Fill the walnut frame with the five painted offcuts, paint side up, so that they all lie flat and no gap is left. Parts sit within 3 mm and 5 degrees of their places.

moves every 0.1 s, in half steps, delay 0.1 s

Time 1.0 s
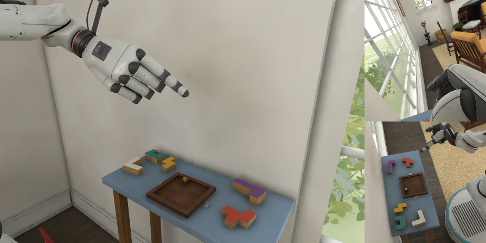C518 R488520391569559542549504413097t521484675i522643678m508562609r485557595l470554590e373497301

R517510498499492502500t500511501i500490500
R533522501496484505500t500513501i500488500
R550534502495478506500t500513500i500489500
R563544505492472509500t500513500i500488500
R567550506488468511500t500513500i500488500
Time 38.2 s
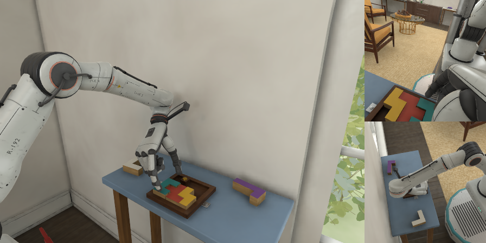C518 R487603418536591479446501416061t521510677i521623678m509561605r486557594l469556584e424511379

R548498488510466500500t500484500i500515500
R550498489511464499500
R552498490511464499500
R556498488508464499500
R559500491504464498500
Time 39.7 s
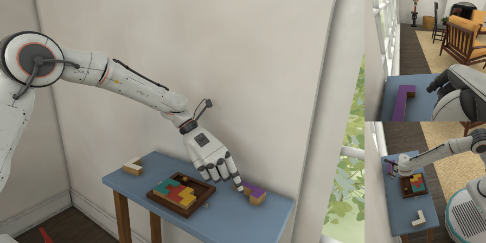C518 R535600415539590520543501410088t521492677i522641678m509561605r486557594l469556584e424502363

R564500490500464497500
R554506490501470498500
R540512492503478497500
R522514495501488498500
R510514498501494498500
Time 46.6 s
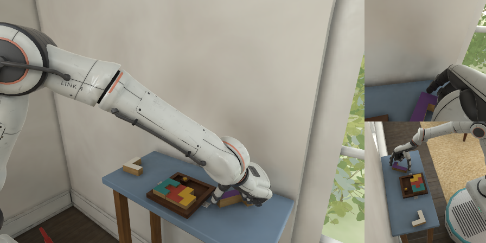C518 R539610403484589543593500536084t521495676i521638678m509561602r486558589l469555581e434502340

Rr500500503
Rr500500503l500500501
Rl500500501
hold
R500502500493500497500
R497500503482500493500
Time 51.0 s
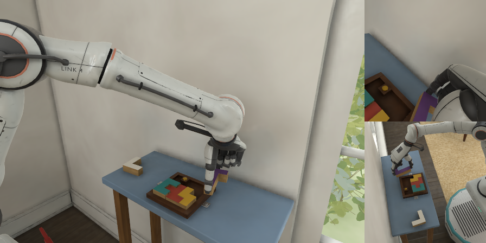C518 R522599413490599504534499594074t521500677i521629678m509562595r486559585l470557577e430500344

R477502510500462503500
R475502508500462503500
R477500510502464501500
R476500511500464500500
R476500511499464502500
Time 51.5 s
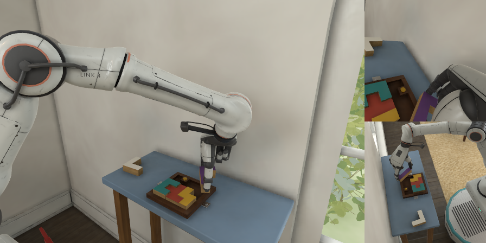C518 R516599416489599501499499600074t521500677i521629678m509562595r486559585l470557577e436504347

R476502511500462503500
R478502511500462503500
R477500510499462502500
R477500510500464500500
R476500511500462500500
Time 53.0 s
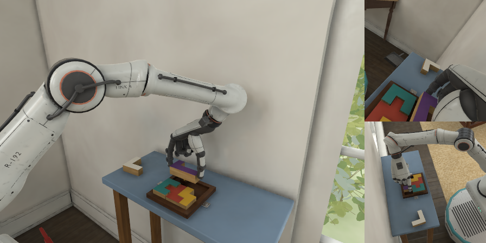C518 R499598424494599491420500561074t521500677i521629678m509562595r486559585l470557577e445515361

R500516497
R501510496
hold
hold
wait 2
R501500498
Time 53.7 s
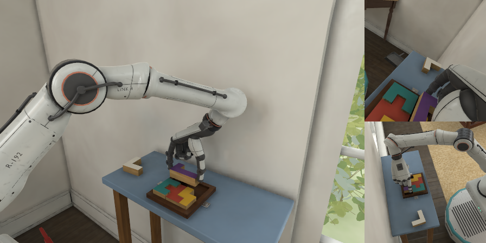C518 R499601424493599491421500561074t521500677i521629678m509562595r486559585l470557577e445515362

R501498498
hold
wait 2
R498502499502500501500
R498504499
R498506499
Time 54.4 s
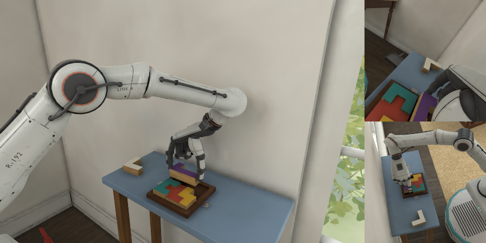C518 R499601425493599491421500561074t521500677i521629678m509562595r486559585l470557577e445515362

R500506497
R500510497
R501514498
R501516498
R500514497
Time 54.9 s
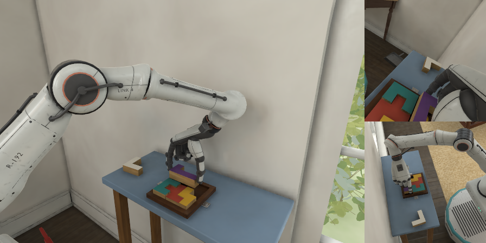C518 R498603425493599491421499561074t521500677i521629678m509562595r486559585l470557577e446516362

R499508494
R498502493
R499500494
R501502496
R503506497
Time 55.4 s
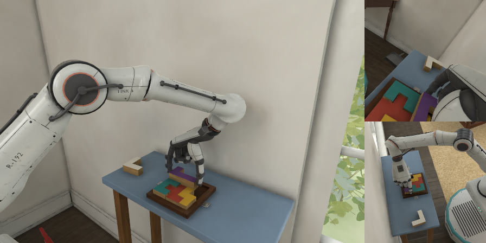C518 R498605424493599491421499561074t521500677i521629678m509562595r486559585l470557577e446515362

R500510497
R500512497
R500510497
R500506497
hold
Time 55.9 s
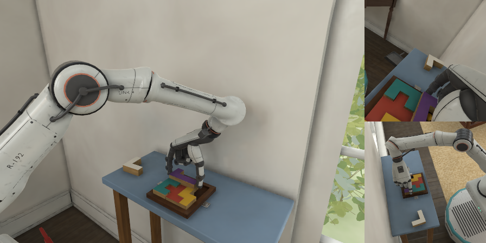C518 R498607424493599491421500561074t521500677i521629678m509562595r486559585l470557577e446516362

hold
R501506498
R501512498502502501500t500504500i501496500
R500510497t500501500i500499500
R501504496t500499500i500501500
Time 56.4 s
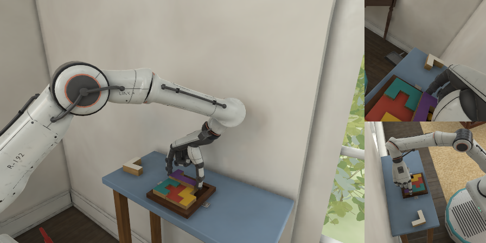C518 R498608424492599492421499561074t521500677i521629678m509562595r486559585l470557577e446516362

R505500494t500499500i500502500
R508500493t500498500i500502500
R505502494t500497500i500502500
R502502494i500502500
Rt500499500
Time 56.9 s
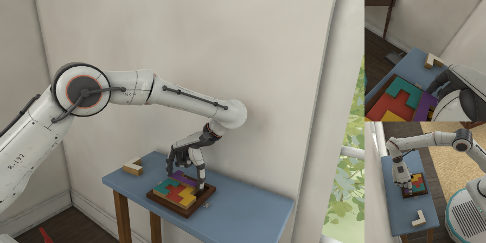C518 R499609424492599492421499561079t521498676i521633678m509562595r486559585l470557577e447517362

Ri499501500
R501498498
R501488498
R498476499i500499500
R490468502i501501500m500500503r500499503l500499502
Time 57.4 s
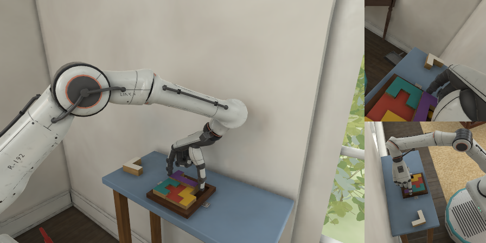C518 R499608424492599492421499562081t521497676i520635678m509562595r486559585l470557577e447516362

R478468511497498500500t500503500i501498500m500499510r500499509l501498508
R458478523496496502500t501506500i501495500
R440492533495496503500i500495500
R427500539495494503500t500505500i500495500l500500501
R424498544496494505500
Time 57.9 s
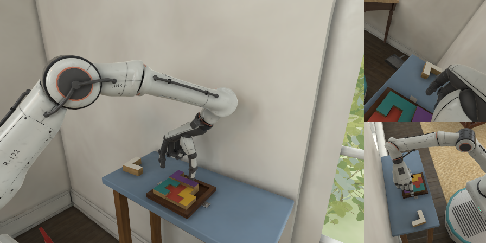C518 R490601429491599489420500560073t522502677i521630678m509561605r486558594l470555585e441513363

R419498545496494505500t500505500i500495500m500500496r500500497l500501497
R419498545495494506500t500502500i500499500m500501500r500499500l501500500
R421498544495494506500
R421500544496494505500r500500502
R419500545496494505500i500501500m500500501
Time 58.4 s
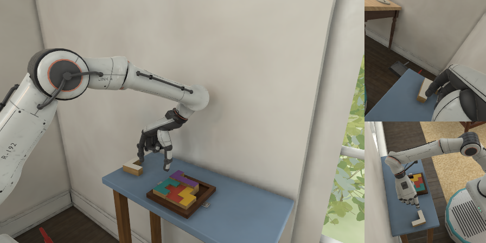C518 R468600441489598483416500555067t522506677i521626678m509562604r486557593l470555584e433510369

R422500545496496505500
R438506535497496503500
R451510525497496503500
R471512513
R489512504
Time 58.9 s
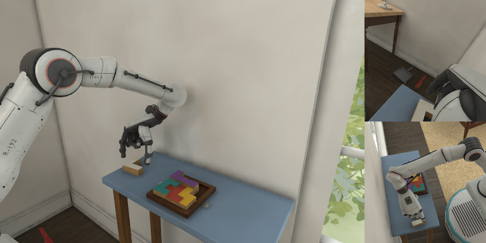C518 R449601452488597478414501550068t521506677i521627678m509562605r486557594l470555585e427510375

R498508499
hold
hold
R503508497
R501518498502500501500
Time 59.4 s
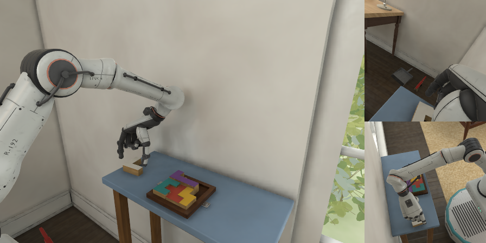C518 R447603453487597478414500551068t521506677i521627678m509562605r486557594l470555585e426510375

R500526497
R500530497t500503500i500498500
R501526498t500502500
R500518497t500505500i500495500m500500497r500500497l500501497
R501508496t500503500m500499500r500500499l500500499
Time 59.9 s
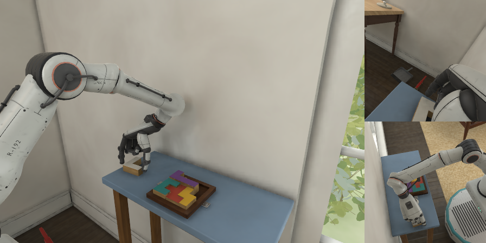C518 R447610454486597478414499551065t522508677i521625678m509562605r486557594l470555585e428512377

Rt500504500m500500499r500500499l500500499
Rt500501500m500500502r500500502l500500502
hold
Rt500502500i500497500
Rt500505500i500495500
Ri500495500
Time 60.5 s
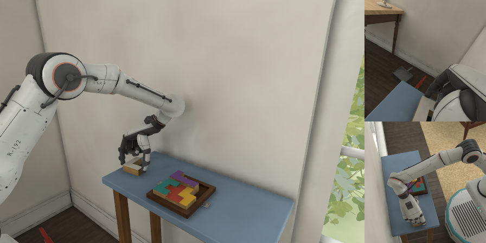C518 R447610453486597478414499551058t522512677i521621678m509562606r486557594l469556585e428512377

Rt500505500i500495500
Rt500504500i500495500
Rt500502500i500497500m500500499r500500499l501500499
Rt500506500i501494500m500500496r500500496l501500497
Rt500509500i501492500m500499495l501501496
R500498497m500500495r500500496
R500486497t500509499i500491499m500500495r500500496l501501496
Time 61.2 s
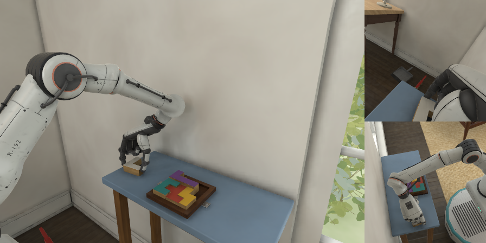C518 R447610453486597478414499551052t521516677i522616678m509562602r486557591l470556582e428512377

R503470497500504500500m500500496r500500496
R509454492500512500500m500500496r500501496l501501497
R514448489500518500500t501509500m500500496r500501496l500501497
R521458486502528501500
R525474485502534501500m500500496r499501496l500501497
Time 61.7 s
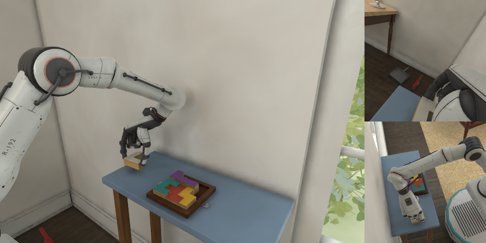C518 R449601453485597479418499557052t521516676i521616678m509562595r486558585l470558577e426508373

R529488483500536500500i501492500m500500496r499501496l500501497
R528496484501538498500
R527500483501538498500m500501497r500502498l500501498
R527498483501538498500
R528500481501536498500
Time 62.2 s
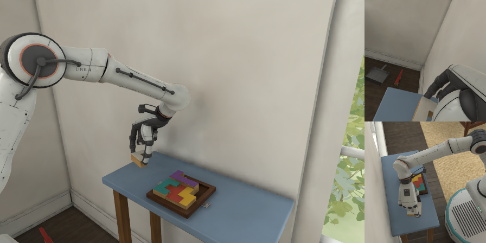C518 R455598449479597486442499582052t522516677i521616678m509562590r486559581l469559573e424502363

R527500483503536500500m500501500r499502499
R527500483501536498500
R527498483501538498500
R527498483501538498500
R527500483501536498500
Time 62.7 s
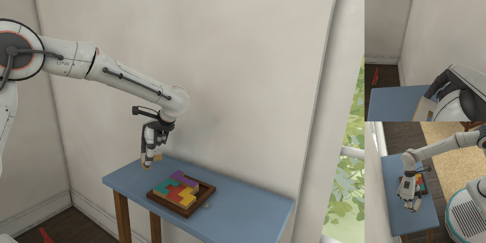C518 R463597446475597495475499597052t522516677i521616678m509564589r485561580l469560573e419498354

R527500483501536498500
R525500482500538497500
R525500482500538497500
R525500482500536497500
R527500483500536497500
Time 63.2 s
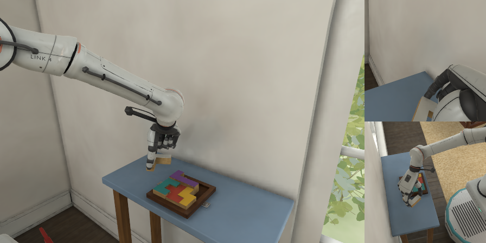C518 R470597443475597504510499599052t522516677i521616678m509564589r485561580l469560573e413494347

R525498485501536498500
R524498483501538498500
R525500482500538497500
R524500483500536497500
R524500483498536499500
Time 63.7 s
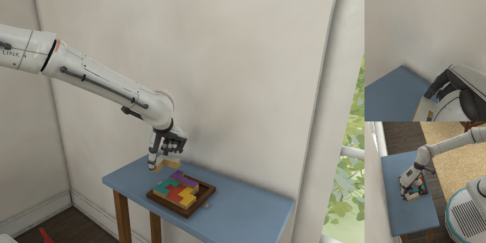C518 R477597439479597512545498589052t522516677i521616678m509564589r485561580l469560573e405492342

R524500483498538499500
R524500483498536499500
R524502483497536497500
R525502485497536497500
R523502485498536499500
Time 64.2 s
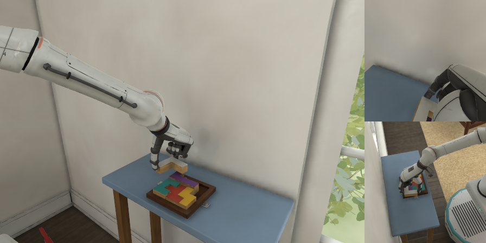C518 R483597436484597518573499568052t522516677i521616678m509564589r485561580l469560573e400491338

R523502485498534499500
R519500487498526496500
R517500488498522496500
R516502487498520499500
R514502489497518500500
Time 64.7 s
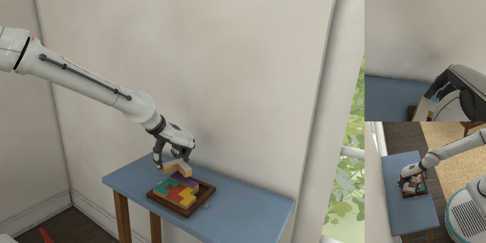C518 R489596433491597522589498545052t522516677i521616678m509564589r485561580l469560573e397490337

R517502488497522500500
R521500486500528500500
R524500483500534500500
R524498483498536499500
R527498486498538499500
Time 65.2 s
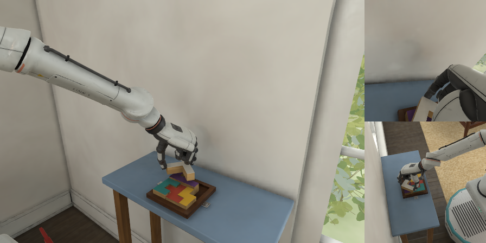C518 R494597431496597523598499522052t522516677i521616678m509564589r485561580l469560573e398490337

R527498486498538499500
R525500485497538500500
R525500485497540500500
R525500485497540500500
R524500486499538502500
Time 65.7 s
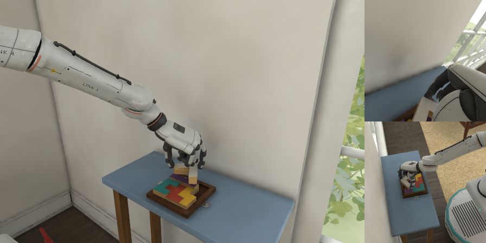C518 R501596427504597522599499486052t522516677i521616678m509564589r485561580l469560573e401491342

R524500486499538502500
R524502486497538500500
R521502486497536500500
R521502486499534502500
R517502488500528500500
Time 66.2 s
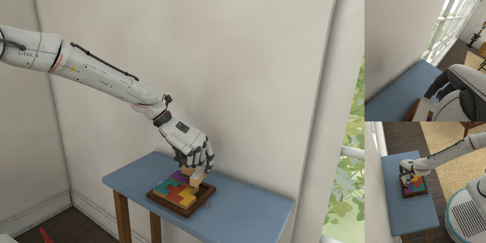C518 R508596424511598518588499453052t522516677i521616678m509564589r485561580l469560573e407493349

R512502492498518499500
R507504495498510499500
R503512497
R503516497
R501514496
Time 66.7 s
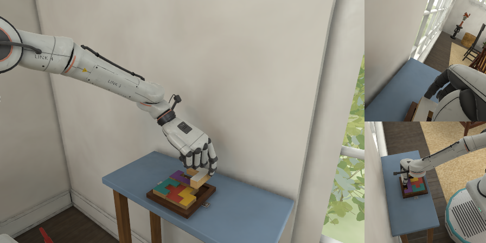C518 R511597423514598516580498439052t522516677i521616678m509564589r485561580l469560573e410495353

R500510497
hold
hold
hold
R503504497
R503510497
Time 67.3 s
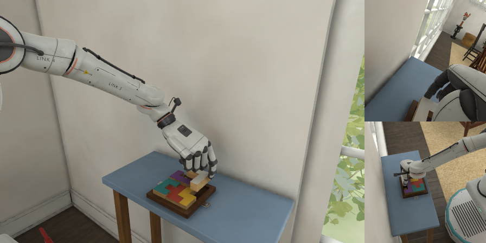C518 R511599423514598516580498440052t522516677i521616678m509564589r485561580l469560573e411495354

R503514497
R501514496
R501512496
R498510496
R500510497502498501500
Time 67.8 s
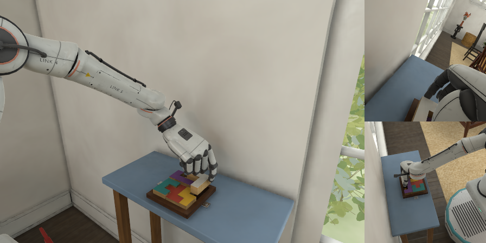C518 R511602423514598516580498440052t522516677i521616678m509564589r485561580l469560573e412496355

R500512497
R498510496500502500500
R495508496
R497506497
R500506497
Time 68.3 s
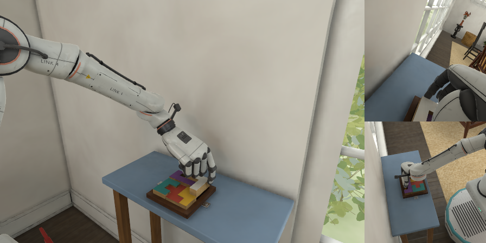C518 R510604423514598516580499439052t522516677i521616678m509564589r485561580l469560573e412496355

R501510498
R500514497
R500512497
hold
hold
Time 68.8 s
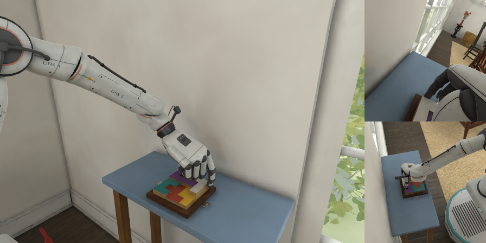C518 R510607423514598516580499439052t522516677i521616678m509564589r485561580l469560573e413496356

hold
Rt500504500i500495500
Rt500499500i500499500
Ri500501500
Rt500498500i500502500
Rt500498500i500503500
hold
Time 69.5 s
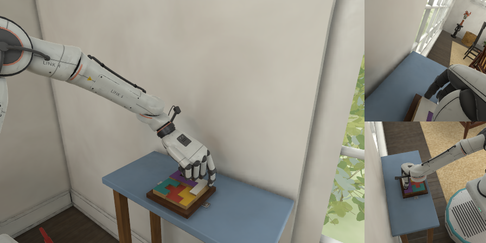C518 R510607423514598516580499439055t522514677i521618678m509564589r485561580l469560573e413496356

Rt500496500i500504500m500499506r500497504l501497503
R498500499m500498510r501496505l500498504
R497502500m500497511r500497510l501497508
Rm500500509l501499504
R500502497m500500506r500499505
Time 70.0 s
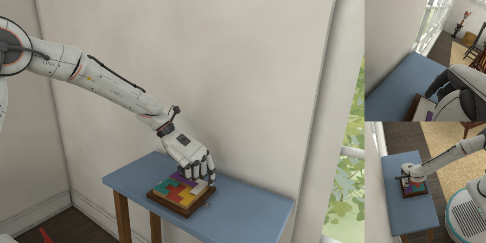C518 R510607423514598516580499439060t521511677i521622678m509561600r486557587l469557579e413496356

Rm500501504r500500503l500500502
Rr500500503
R500494497r500500503
R498482496m500500501l501500502
R492466491l501500502
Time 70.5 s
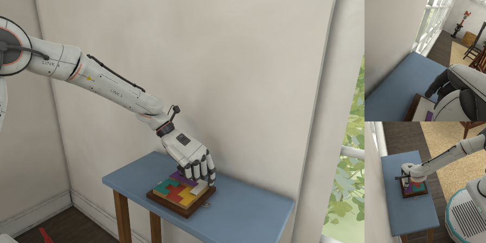C518 R509606423514598516580499439060t521510677i521622678m509562605r486557593l469556582e412496356

R483454483r500500501
R472446475l500499502
R462446467
R459448464l501499501
R459450464
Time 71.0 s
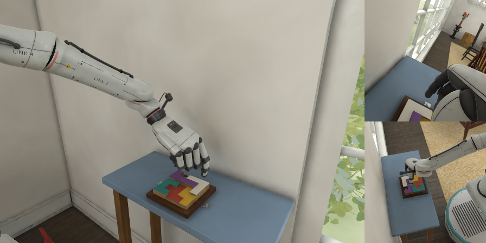C518 R502592418514598516580498439060t521510677i521622678m509562606r486557594l469555584e405492347

R467460471
R480474481
R490488490
hold
R501502496
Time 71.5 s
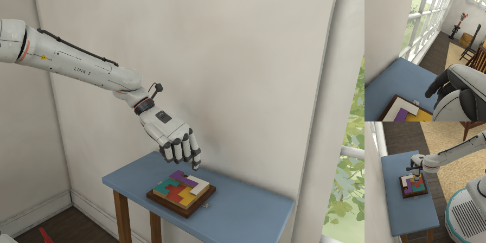C518 R496584413514598516580498439060t521510677i521622678m509562606r486557594l470555585e397490338

hold
hold
hold
hold
hold
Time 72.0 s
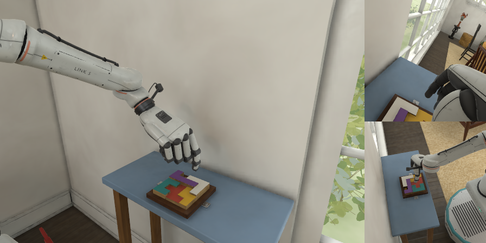C518 R496584412514598516580499439060t521510677i521622678m509562606r486557594l470555585e397490338

hold
hold
hold
hold
hold
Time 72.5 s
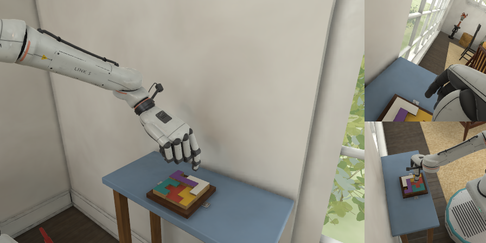C518 R496584412514598516580499439060t521510677i521622678m509562606r486557594l470555585e397490338

done
